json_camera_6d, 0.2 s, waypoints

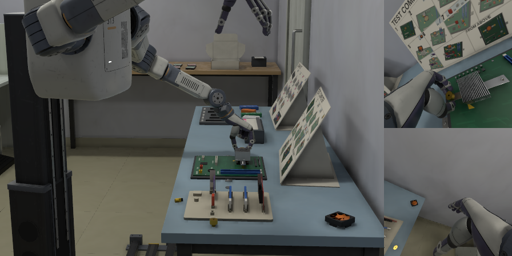R 122 -237 1437, 0 97 23, 96 6 -28, 96, tips 15 -12 123, 21 106 124, 4 106 125, -13 107 122, -28 104 102. L 188 78 2235, 0 97 23, -99 4 -15, 23, tips 15 -26 124, 24 -65 126, 6 -62 125, -10 -43 56, -22 -42 51. Base. Camera 1431, 0 -97 -23
{"right": {"position": [0.122, -0.237, 1.437], "rotation": [0.285, -0.218, 0.933, 0.958, 0.061, -0.279], "gripper": 0.096, "thumb": [0.015, -0.012, 0.123], "index": [0.021, 0.106, 0.124], "middle": [0.004, 0.106, 0.125], "ring": [-0.013, 0.107, 0.122], "little": [-0.028, 0.104, 0.102]}, "left": {"position": [0.188, 0.078, 2.235], "rotation": [0.152, 0.226, -0.962, -0.988, 0.038, -0.148], "gripper": 0.023, "thumb": [0.015, -0.026, 0.124], "index": [0.024, -0.065, 0.126], "middle": [0.006, -0.062, 0.125], "ring": [-0.010, -0.043, 0.056], "little": [-0.022, -0.042, 0.051]}, "base": [0.000, 0.000, 0.000]}

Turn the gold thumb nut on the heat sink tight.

{"right": {"position": [0.122, -0.237, 1.437], "rotation": [0.285, -0.218, 0.933, 0.959, 0.061, -0.278], "gripper": 0.096, "thumb": [0.015, -0.012, 0.123], "index": [0.021, 0.106, 0.124], "middle": [0.004, 0.106, 0.125], "ring": [-0.013, 0.107, 0.122], "little": [-0.028, 0.104, 0.102]}, "left": {"position": [0.189, 0.078, 2.231], "rotation": [0.152, 0.227, -0.962, -0.988, 0.039, -0.147], "gripper": 0.023, "thumb": [0.015, -0.028, 0.124], "index": [0.024, -0.066, 0.125], "middle": [0.006, -0.066, 0.125], "ring": [-0.010, -0.041, 0.062], "little": [-0.021, -0.040, 0.057]}, "base": [0.000, 0.000, 0.000]}
